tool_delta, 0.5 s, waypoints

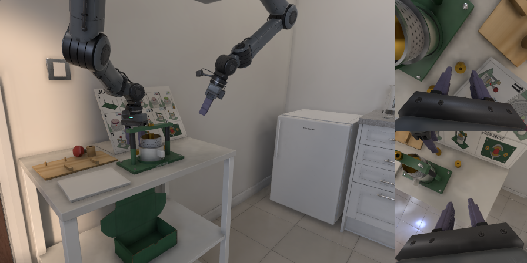R 28 153 990, -41 91 7, 17 0 99, 34. L -257 282 955, -1 100 0, -96 -1 28, 44. Base. Camera 334, 0 24 97, 100 -1 0

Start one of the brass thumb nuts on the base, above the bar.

R500500500 L500498537501499500500 B500500500
